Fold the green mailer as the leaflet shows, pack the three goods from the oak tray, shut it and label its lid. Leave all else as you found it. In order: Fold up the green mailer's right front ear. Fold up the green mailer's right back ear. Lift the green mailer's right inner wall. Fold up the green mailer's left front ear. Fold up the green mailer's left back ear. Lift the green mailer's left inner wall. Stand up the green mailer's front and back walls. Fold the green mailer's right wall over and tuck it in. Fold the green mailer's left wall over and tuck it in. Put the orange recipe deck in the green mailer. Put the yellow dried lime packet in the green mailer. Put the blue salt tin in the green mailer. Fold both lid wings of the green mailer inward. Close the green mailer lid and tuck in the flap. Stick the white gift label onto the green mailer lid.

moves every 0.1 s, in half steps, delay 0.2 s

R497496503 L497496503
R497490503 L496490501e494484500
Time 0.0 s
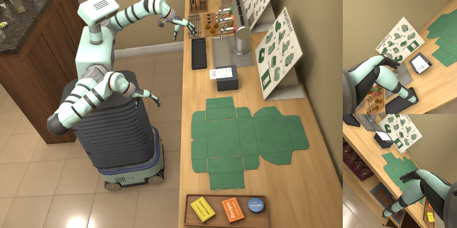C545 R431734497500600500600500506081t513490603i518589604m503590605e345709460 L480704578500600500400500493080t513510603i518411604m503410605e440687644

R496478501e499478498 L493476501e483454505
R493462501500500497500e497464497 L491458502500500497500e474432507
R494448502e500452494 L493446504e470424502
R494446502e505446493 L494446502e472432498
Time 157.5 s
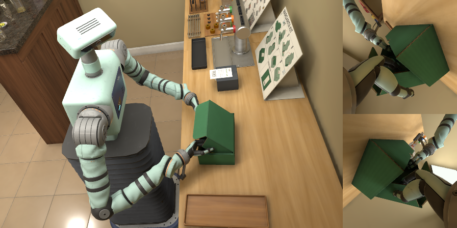C545 R496754443600509496504500600000t514534603i518543605m507543604e389754387 L504754493597509476524500597064t513500604i517423605m503424605e415754575

hold
L496496501
L478494506
L461492513498500501500
L456486523496504511500
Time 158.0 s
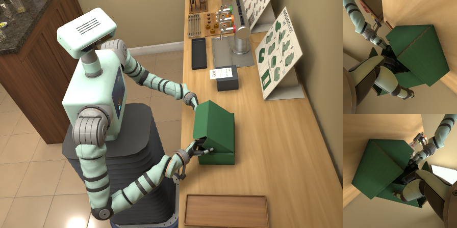C545 R496754443600509496503500600000t514534603i518543605m507543604e389754387 L501754493597509476524500597065t512500604i517422605m503422605e413755576

L461478531493508522500
L483470541490512538500e519458564
L504464550487516552500e557430580
L515460548485512559500
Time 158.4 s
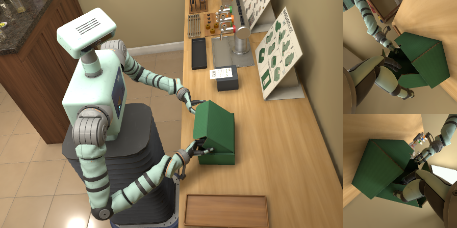C545 R496754443600509496504500600000t514534603i518543605m507543604e389754387 L494750500592525470528509596065t512500604i517422605m503422605e410750585

Rt507528484m497490495 L520456541486504560500
L517454525488490559500
L515456508491476556500
L513458494495466552500
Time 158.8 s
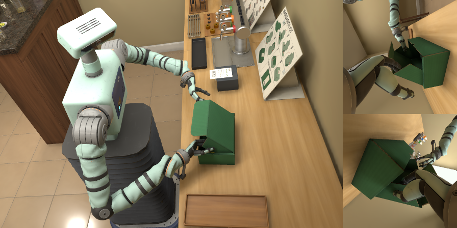C545 R496754443600509496504501600000t514534603i518543605m507543604e389754387 L497743508573559464521531593065t512500604i517422605m503422605e423735598

L512460487497460548500
L511460479497456545500
L509464474499454544500
L503470460497452542500e578498437
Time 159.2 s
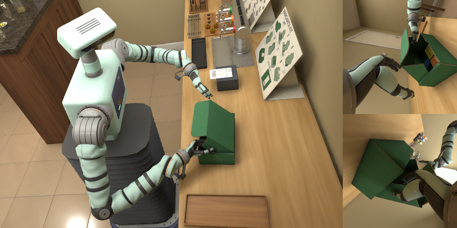C545 R496754443600509496504501600000t514534603i518543605m507543604e389754387 L500735506554582481481534592065t512500604i517422605m503422605e436733592

L497476445495448539500e578502419
L487486424494446532500e576504399
L478492408493444528500e568508377
L472496402491442526500e553510358
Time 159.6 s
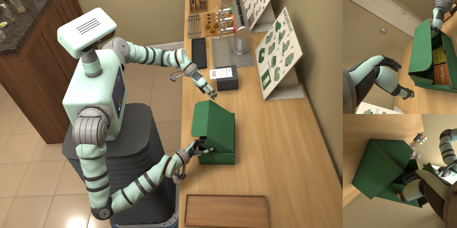C545 R496754443600509496504501600000t514534603i518543605m507543604e389754387 L498731492531595495435524572065t512500604i517422605m503422605e453733575

L474498403493444522500e533510349
L478506418495452518500e514506376
L484518437493464514500e511494421
L492530467497480508500e506494473
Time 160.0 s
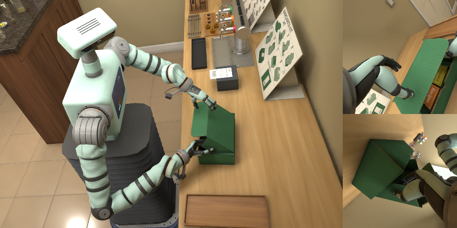C545 R496754443600509496504500600000t514534603i518543605m507544604e389754387 L493732473517599499411516543065t512500604i517422605m503422605e461735544

L500534494
L503520503
L500506503
Lt501499501
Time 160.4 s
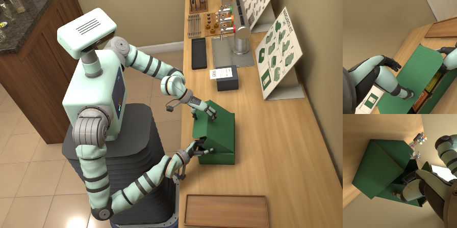C545 R496754443600509497503501600000t514534603i518543605m507543604e389754387 L492738469513599499407513535065t512500604i517422605m503422605e461735542

hold
hold
hold
L501498504
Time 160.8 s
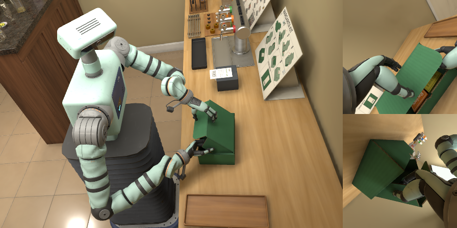C545 R496754443600509497503500600000t514534603i518543605m507544604e389754387 L493738469513599499407513535065t513499605i517422605m503422605e461735542

hold
Lt500500499
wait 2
Rt508528483i498482489m497490495
Rt504515493i499490495m498495497
